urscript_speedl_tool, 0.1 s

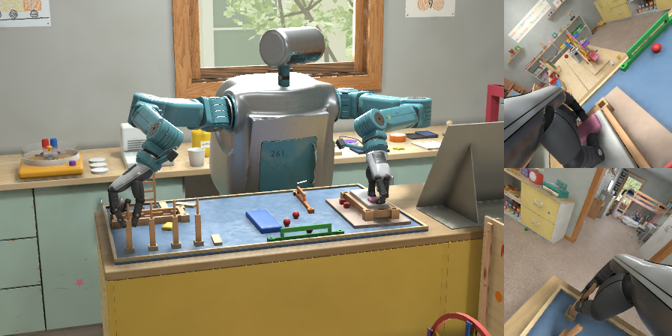R -296 507 1564, 7 97 -25, -96 0 -28, 0, tips 15 35 124, 16 57 126, 6 44 72. L 324 540 1792, -1 100 0, -21 0 98, 13, tips 17 -27 107, 17 -66 108, 6 -45 63. Base. Camera 591, 0 24 97, 100 1 0

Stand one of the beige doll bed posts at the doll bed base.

speedl(in_tool([0.025, 0.001, -0.096, 0.00, 0.00, 0.00]), a=5) # right
rq_move(254) # right
set_thumb([0.000, 0.000, 0.000]) # right
set_index([0.000, 0.000, 0.000]) # right
set_middle([0.000, 0.000, 0.000]) # right
speedl(in_tool([0.000, 0.000, -0.004, 0.00, 0.00, 0.00]), a=5) # left
rq_move(222) # left
set_thumb([0.000, 0.020, 0.005]) # left
set_index([-0.005, -0.025, 0.005]) # left
set_middle([0.000, 0.000, 0.000]) # left
set_base([0.000, 0.000, 0.00])
